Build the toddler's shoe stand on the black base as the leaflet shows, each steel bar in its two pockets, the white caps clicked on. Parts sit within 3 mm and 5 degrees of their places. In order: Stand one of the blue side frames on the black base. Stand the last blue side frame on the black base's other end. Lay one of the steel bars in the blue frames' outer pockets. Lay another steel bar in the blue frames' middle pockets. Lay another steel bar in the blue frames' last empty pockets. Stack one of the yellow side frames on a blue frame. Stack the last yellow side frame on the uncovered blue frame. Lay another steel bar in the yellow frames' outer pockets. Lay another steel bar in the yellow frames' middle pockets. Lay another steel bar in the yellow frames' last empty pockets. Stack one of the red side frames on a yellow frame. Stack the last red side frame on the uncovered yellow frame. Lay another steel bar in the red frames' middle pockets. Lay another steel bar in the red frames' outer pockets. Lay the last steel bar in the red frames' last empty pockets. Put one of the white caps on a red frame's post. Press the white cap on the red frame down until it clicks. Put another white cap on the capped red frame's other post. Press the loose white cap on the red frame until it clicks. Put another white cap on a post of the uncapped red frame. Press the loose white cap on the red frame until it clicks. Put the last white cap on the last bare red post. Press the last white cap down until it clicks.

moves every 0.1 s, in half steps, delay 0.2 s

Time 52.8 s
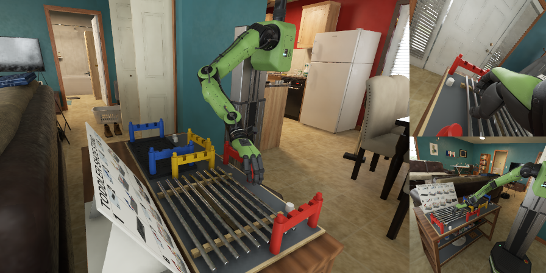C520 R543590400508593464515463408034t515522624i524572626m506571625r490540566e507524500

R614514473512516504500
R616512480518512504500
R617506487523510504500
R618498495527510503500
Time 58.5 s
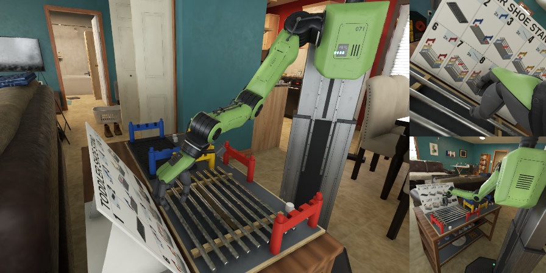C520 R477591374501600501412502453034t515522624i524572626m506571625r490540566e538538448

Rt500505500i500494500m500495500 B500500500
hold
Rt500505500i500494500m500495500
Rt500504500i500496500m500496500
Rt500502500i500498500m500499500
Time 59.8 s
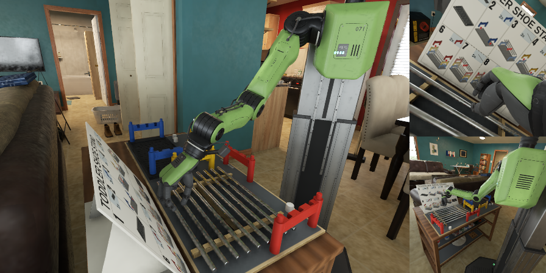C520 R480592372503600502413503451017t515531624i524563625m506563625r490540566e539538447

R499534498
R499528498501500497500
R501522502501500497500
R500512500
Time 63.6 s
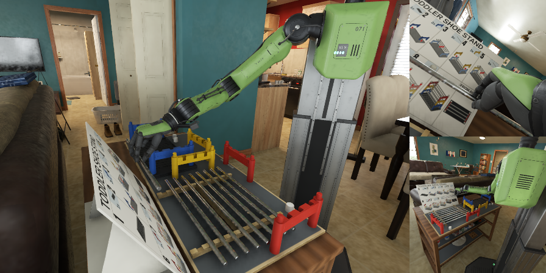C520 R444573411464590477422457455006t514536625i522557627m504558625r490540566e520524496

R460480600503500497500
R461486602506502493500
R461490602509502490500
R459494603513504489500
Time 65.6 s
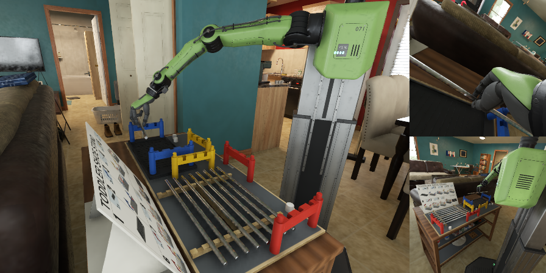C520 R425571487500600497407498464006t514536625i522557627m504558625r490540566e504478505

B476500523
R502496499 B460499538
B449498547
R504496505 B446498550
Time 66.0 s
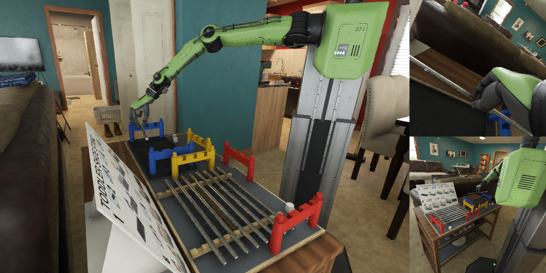C520 R426571484500600497408499461006t514536625i522557627m504558625r490540566e504478505

B450498546
B462499536
B479500521
R499500496
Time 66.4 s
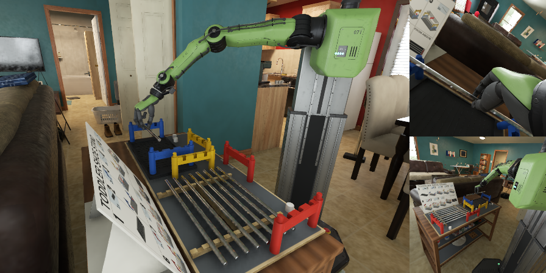C520 R434570477500600496414498449006t514536625i522557627m504558625r490540566e508478507

R499500498
R499500498
hold
hold
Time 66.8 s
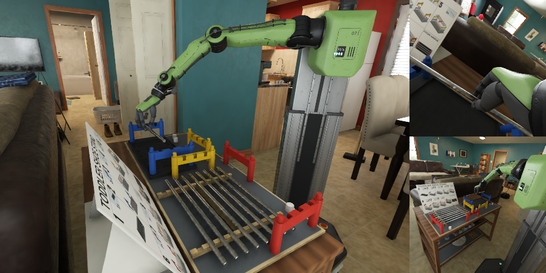C520 R435571475500600497416499446006t514536625i522557627m504558625r490540566e509478508

hold
hold
R500502500
R498510505498506507500
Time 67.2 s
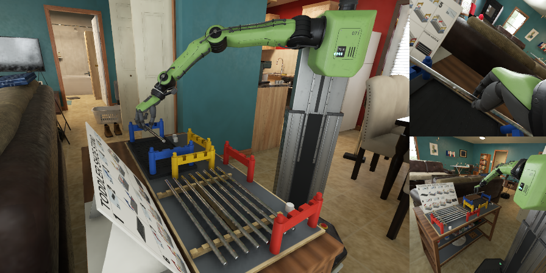C520 R435571475500600497416499446006t514536625i522557627m504558625r490540566e509478508

R497518510499512513500
R501522508496510518500
R501522504497504520500
R503522501495500517500
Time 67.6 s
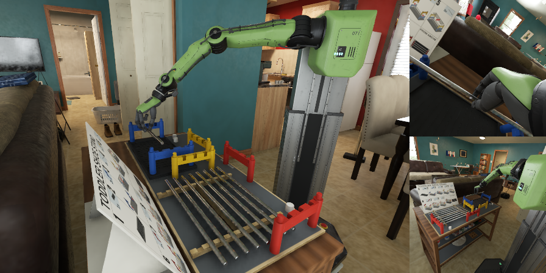C520 R434573475494600496414493450006t514536625i522557627m504558625r490540566e510480511

R504520500496500512500
R502518499496500508500
R501514497498500507500
R501510497
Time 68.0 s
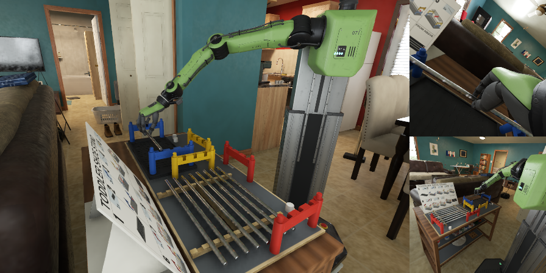C520 R435577476484599494414483451006t514536625i522557627m504558625r490540566e512486516

R505506496498500501500
R503506497496500500500
R502508499494500500500
R501512502494500502500
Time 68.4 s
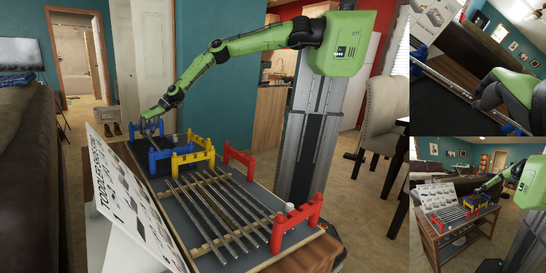C520 R435580475481598493415480451006t514536625i522557627m504558625r490540566e513491518

R501514502494500500500
hold
R500502500498500501500
R500500500
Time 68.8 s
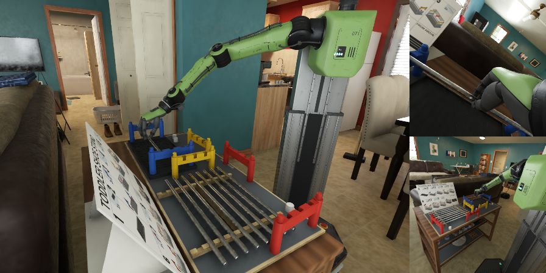C520 R435582475481597488415478453006t514536625i522557627m504558625r490540566e515496520

R502500499
Rt498503499i499494498m500499500
Rt499501500i500498500m500499500
Rt500499500i500501500m500501500
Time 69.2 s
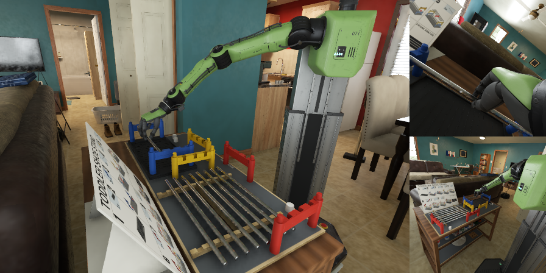C520 R435582475481597488415477453006t514536625i522557627m504557625r490540566e515496520

Rt500499500i500503500m500502500
R501500502t500498500i499504500m500503500
Rt500497500i499505500m499504500
Rt501491499i500510499m501510500
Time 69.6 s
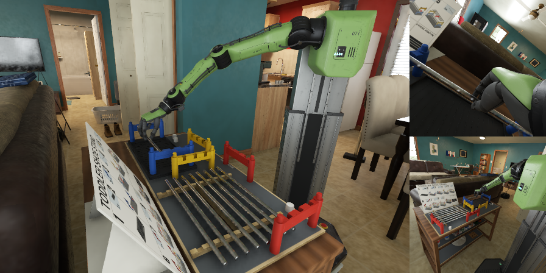C520 R435582475481597488415477452011t514533626i522559627m504559626r490540566e515496520

Rt501493499i502507499m502507500
Rt501496499i502504499m502503500
Rm502500499
Ri501500500m501500500
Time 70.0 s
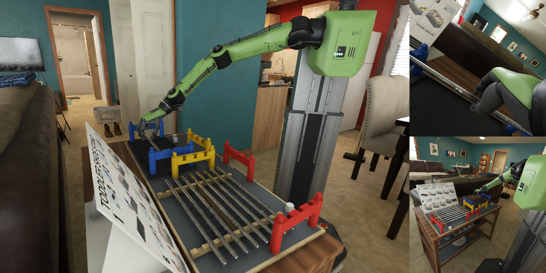C520 R435582475481597488415478452026t515526625i522567626m504567626r490540566e515496520

Rm501500500
hold
Rt500501500i500499500
R500496500
R498486501501500497500
R498474501504500494500
R498462501507500489500
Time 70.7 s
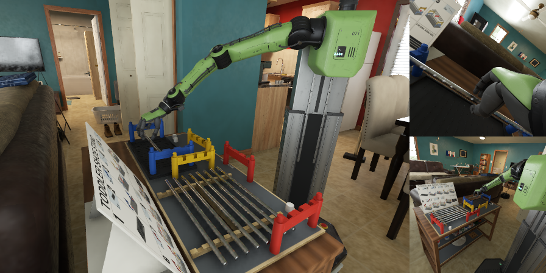C520 R435582475481597488415478453026t515526625i523567626m506567625r490540566e515496520

R503460490509498484500
R520472461510494481500
R539488428510490486500
R552500410504488494500
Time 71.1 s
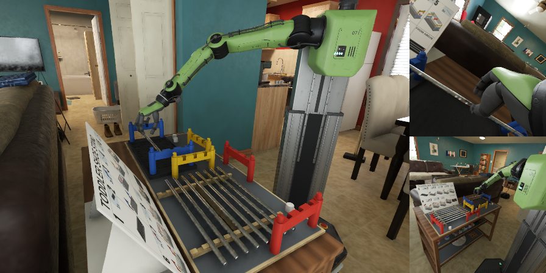C520 R436575473491599493414489450025t515527625i523567626m506567625r490540566e510481512

R557500406499488503500
R560498408495490510500
R561490411494492519500
R563484421492498524500
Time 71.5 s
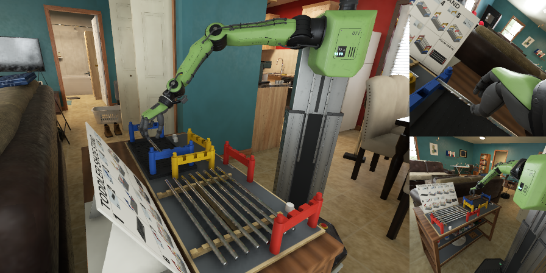C520 R447575454491599494418489443025t515527625i523567626m506567625r490540566e508476504

R563478434490502525500
R574482447491506522500
R584490452492506518500
R589504446493504509500
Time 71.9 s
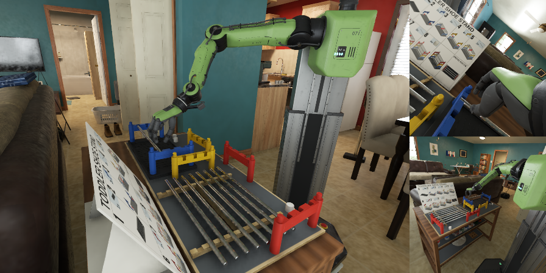C520 R460571440475596489421473445025t515527625i523567626m506567625r490540566e509481509

R586514434492502501500
R572522424495502498500
R557528417498504494500
R541540410503506490500
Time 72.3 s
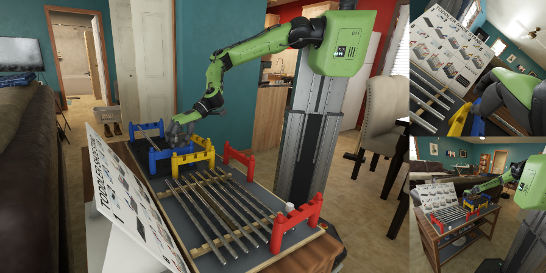C520 R475572429471595485421468448025t515527625i523567626m506567625r490540566e516501517

R531548405506506487500
R528548404507504485500
R531544405508502482500
R531538410508502482500
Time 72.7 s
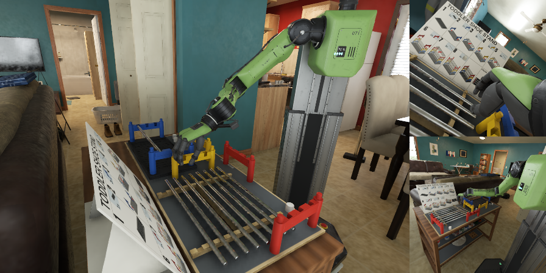C520 R484582408479597490416477451025t515527625i523567626m506567625r490540566e535533497

R528530419508502482500
R521522437508500486500
R517516453507500489500
R510508475
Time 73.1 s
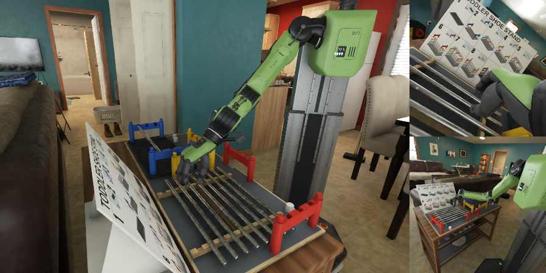C520 R490589392491600496413490451025t515527625i523567626m506567625r490540566e543538475

hold
hold
hold
R500500500 B501500499
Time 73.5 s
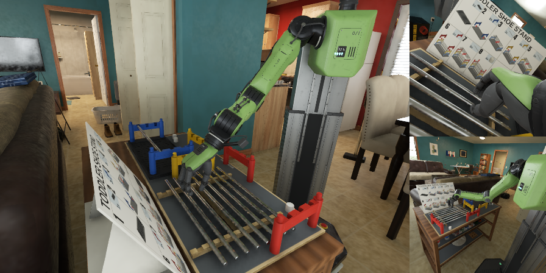C520 R491590389494600497413494451025t515527625i523567626m506567625r490540566e545537470

R500500500500500500500 B510500498
B524500497
R500502496 B536500494
B538499490
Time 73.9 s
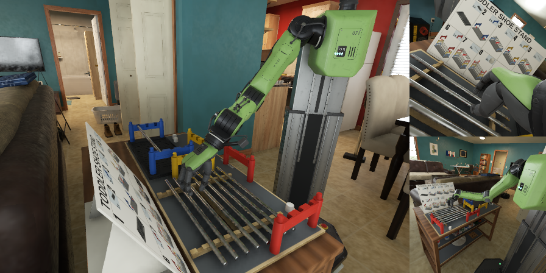C520 R491590385494600496414493450025t515527625i523567626m506567625r490540566e544537466

B528499491
hold
hold
hold
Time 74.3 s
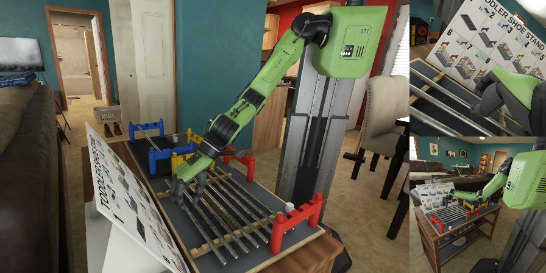C520 R486591374494600498413494452025t515527625i523567626m506567625r490540566e541537457

hold
hold
hold
hold
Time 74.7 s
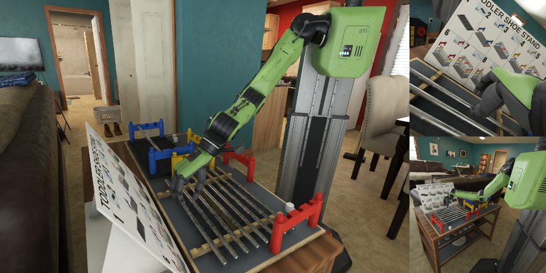C520 R487591376494600497413494452025t515527625i523567626m506567625r490540566e541537457

hold
hold
hold
R497506499t500503500i500496500m500497500
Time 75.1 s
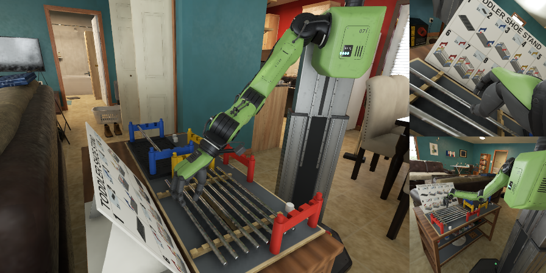C520 R487590376494600497413493452025t515527625i523567626m506567625r490540566e542537457

R496512501t500504499i500497499m500498499
R498524501499500498500t501510498i500494499m500496499r500500498
R500534500501500497500t500502500i500498500m500499500r501500500
R499538498503500497500t500505499i500497500m500497500r500500499
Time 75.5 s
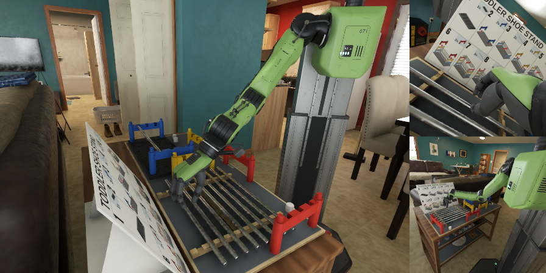C520 R487593376495600497413494452017t515531624i523563625m506565625r490540566e542537456

R499534498503500497500t499497501i500502500m500500501r500500501
R500526500501500497500
R500516500501500497500i500502500
R500506500t500498500
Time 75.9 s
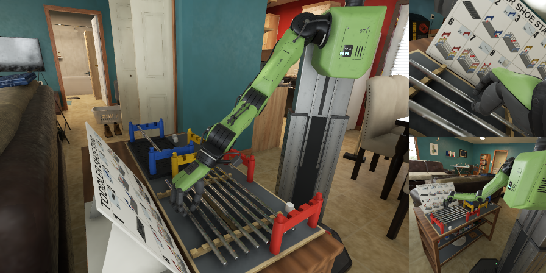C520 R487599376497600499413497451015t515533624i523562625m506563625r490540565e543537454

hold
hold
hold
Rt501507500i498494500m498493500
Rt501509500
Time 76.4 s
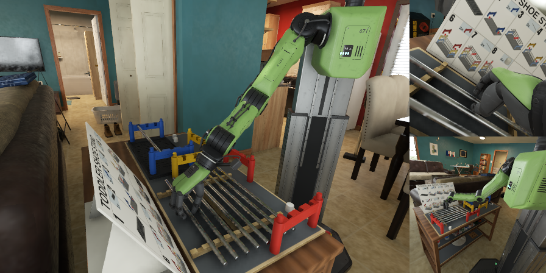C520 R487601376498600499413498452018t515530624i523563625m506564626r490540566e543537452

Ri498494500
Rt501511499i499494499
Rt501516497i499494499m499498499
Rt501519495m499497498
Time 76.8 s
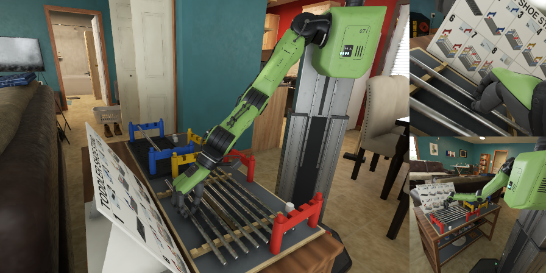C520 R487601376498600499413498452009t515534625i521558626m504558626r490540566e543537452

Rt502523492i500494499m499496497
Rt501521493i500494499m500494496
Rt501519494i500493499m501492496
Rt500516494i500491498m502489495
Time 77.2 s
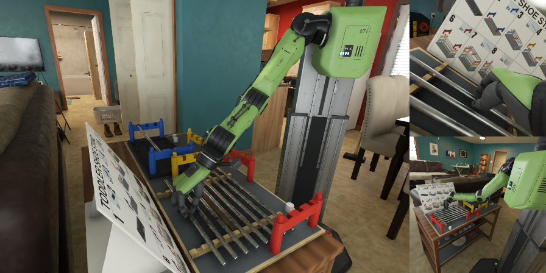C520 R487601376498600499413498452007t515538625i522559627m503560626r490540566e543537452

hold
hold
R500496500
R500482500e500482500
